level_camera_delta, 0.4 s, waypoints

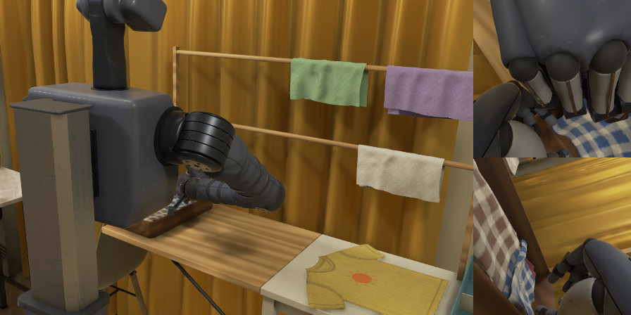R -177 601 1541, 9 70 71, -76 -42 50, 18, tips 15 23 125, 15 70 126, 7 44 74, -10 40 66, -21 39 59. L -134 602 1607, -14 85 50, -75 -42 50, 18, tips 15 -23 124, 15 -70 126, 6 -43 74, -10 -40 66, -21 -39 60. Base. Camera 680, 1 28 96, 100 -4 0

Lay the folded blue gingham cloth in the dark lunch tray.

R513473486500500500503t500499500i500502500m500500499r499500499l500500500 L513474485500500500503t500502500i500499500m500500499r500500500l500500500 B500500500
